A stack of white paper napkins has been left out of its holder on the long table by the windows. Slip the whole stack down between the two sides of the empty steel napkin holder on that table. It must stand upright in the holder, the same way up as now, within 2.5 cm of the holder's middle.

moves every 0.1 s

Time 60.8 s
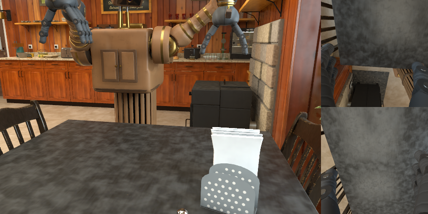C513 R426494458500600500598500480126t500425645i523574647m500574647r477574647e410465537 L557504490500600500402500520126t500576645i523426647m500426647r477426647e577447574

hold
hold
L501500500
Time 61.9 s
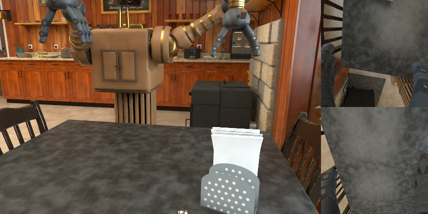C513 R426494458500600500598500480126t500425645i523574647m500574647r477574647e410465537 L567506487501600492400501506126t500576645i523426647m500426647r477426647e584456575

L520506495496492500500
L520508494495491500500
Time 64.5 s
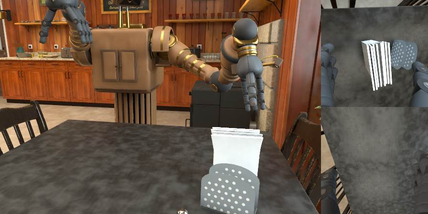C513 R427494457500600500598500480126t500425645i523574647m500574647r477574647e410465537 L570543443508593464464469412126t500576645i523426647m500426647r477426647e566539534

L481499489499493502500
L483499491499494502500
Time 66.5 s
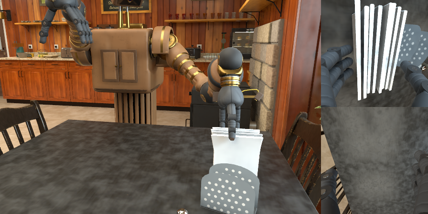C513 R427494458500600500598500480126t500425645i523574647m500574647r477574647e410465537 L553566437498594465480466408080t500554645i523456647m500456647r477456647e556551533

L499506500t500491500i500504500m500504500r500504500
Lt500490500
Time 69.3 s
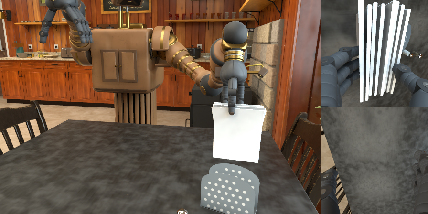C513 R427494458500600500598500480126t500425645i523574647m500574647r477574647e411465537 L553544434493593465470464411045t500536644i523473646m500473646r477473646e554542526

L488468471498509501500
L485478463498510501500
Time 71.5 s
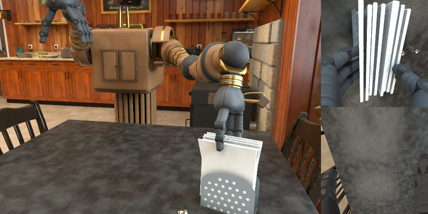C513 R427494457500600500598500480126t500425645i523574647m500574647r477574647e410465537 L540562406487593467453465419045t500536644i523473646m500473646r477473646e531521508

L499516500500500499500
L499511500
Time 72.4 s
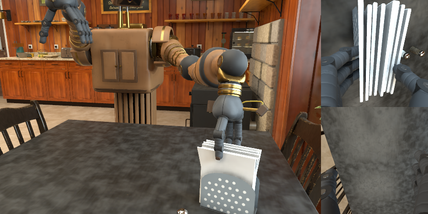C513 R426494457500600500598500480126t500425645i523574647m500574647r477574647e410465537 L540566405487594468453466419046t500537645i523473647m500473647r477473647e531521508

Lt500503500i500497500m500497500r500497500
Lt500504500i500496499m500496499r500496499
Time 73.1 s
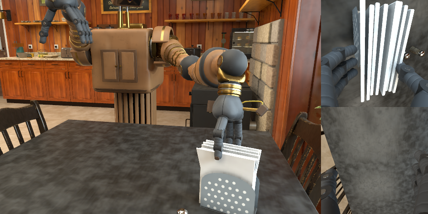C513 R426494458500600500598500480126t500425645i523574647m500574647r477574647e410465537 L540566405487594468453466419063t500543645i523462647m500462647r477462647e531522508

L500497501t500510500i500490500m500490500r500490500
L500492500t500515500i500485500m500485500r500485500
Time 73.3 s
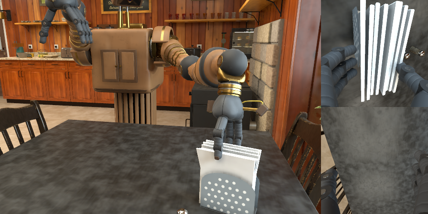C513 R427494457500600500598500480126t500425645i523574647m500574647r477574647e410465537 L540565405487594468453466419067t500545645i523460647m500460647r477460647e531522508

L500484500
L500476501t500507500
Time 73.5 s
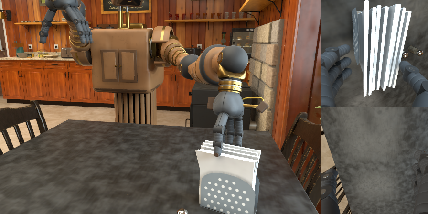C513 R427494457500600500598500480126t500425645i523574647m500574647r477574647e410465537 L540562405487594468453466419087t500555645i523450647m500450647r477450647e531520507

L499469504t500501500
L499464508t500498500
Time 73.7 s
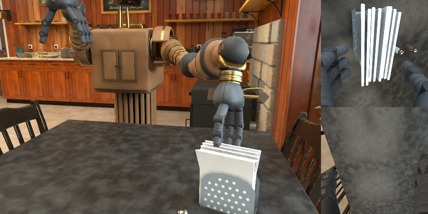C513 R426494458500600500598500480126t500425645i523574647m500574647r477574647e410465537 L540556406487594468453466419091t500556645i523448647m500448647r477448647e531519507

L498463515
L496467524
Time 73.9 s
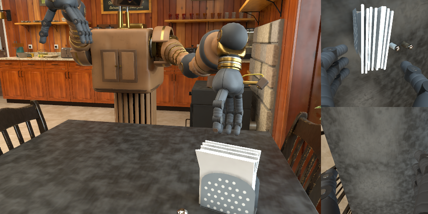C513 R426494458500600500598500480126t500425645i523574647m500574647r477574647e410465537 L540547409488594467453466419089t500555645i523447647m500448647r477448647e532520508

L495475529
L496481528
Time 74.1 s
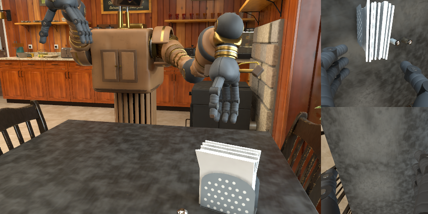C513 R426494458500600500598500480126t500425645i523574647m500574647r477574647e410465537 L539541415488594467453466419089t500555645i523447647m500448647r477448647e534526510

L497487522
L498491516
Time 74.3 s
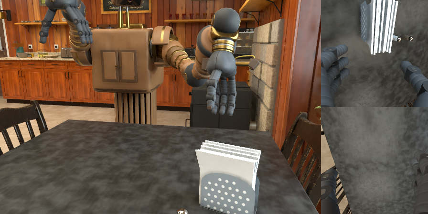C513 R427494458500600500598500480126t500425645i523574647m500574647r477574647e410465537 L538538420488594467453465419089t500555645i523447647m500448647r477448647e536529511

L498495510
hold
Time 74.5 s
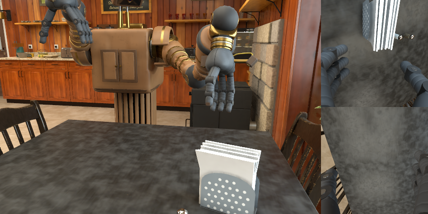C513 R426494458500600500598500480126t500425645i523574647m500574647r477574647e410465537 L537537423488594467453466419089t500555645i523447647m500448647r477448647e537531512

hold
hold
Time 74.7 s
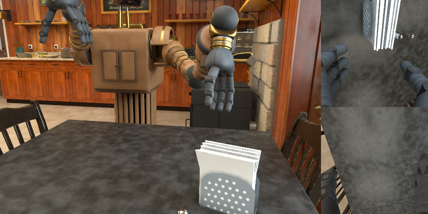C513 R426494458500600500598500480126t500425645i523574647m500574647r477574647e410465537 L537537423488594468453466419089t500555645i523447647m500448647r477448647e537530512

hold
hold
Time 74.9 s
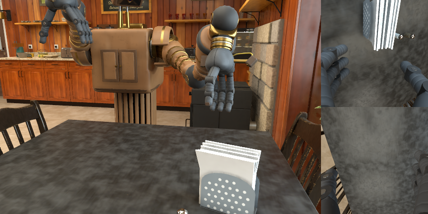C513 R426494458500600500598500480126t500425645i523574647m500574647r477574647e410465537 L537537423487594468453466419089t500555645i523447647m500448647r477448647e537530512

hold
hold
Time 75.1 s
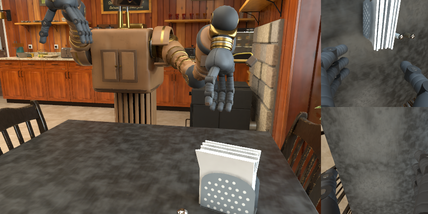C513 R426494458500600500598500480126t500425645i523574647m500574647r477574647e410465537 L537537423487594468453466419089t500555645i523447647m500448647r477448647e537530512

hold
hold
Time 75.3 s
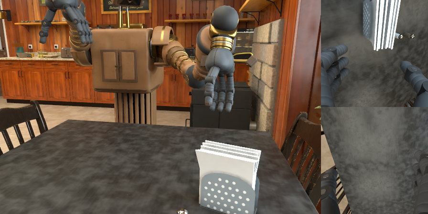C513 R426494458500600500598500480126t500425645i523574647m500574647r477574647e410465537 L537537423487594468453466419089t500555645i523447647m500448647r477448647e537530512

hold
hold
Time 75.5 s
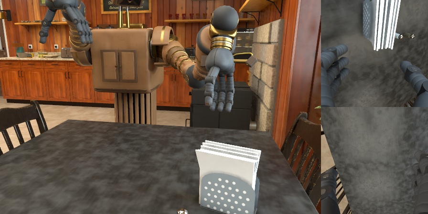C513 R426494458500600500598500480126t500425645i523574647m500574647r477574647e410465537 L537537423487594468453466419089t500555645i523447647m500448647r477448647e537530512

done
